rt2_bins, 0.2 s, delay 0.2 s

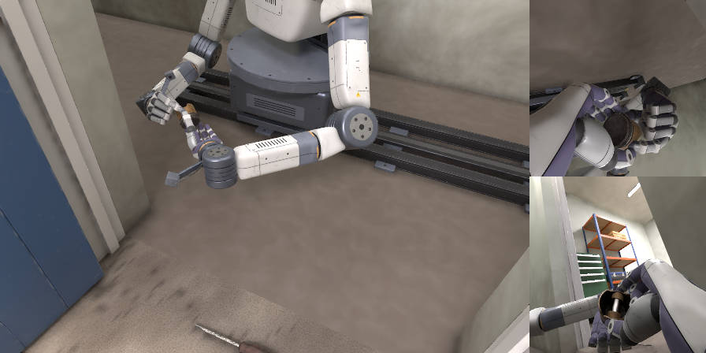R 450 114 234, -38 92 -8, 60 31 74, 20, tips 11 22 123, 16 70 125, 6 45 63, -10 43 56, -22 42 51. L 458 139 222, -9 -92 39, 24 36 90, 56, tips 15 -11 124, 21 -83 125, 4 -83 125, -13 -83 121, -28 -84 109. Base. Camera 744 891 746, -42 -61 -67, -82 57 1

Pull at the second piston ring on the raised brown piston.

0 128 128 128 128 128 128 242 128 128 128 128 128 128 128 128 128 128 128 128 128 128 128 128 128 128 128 128 128 135 128 126 128 128 131 128 128 126 128 128 131 128 128 131 128 128 128 128
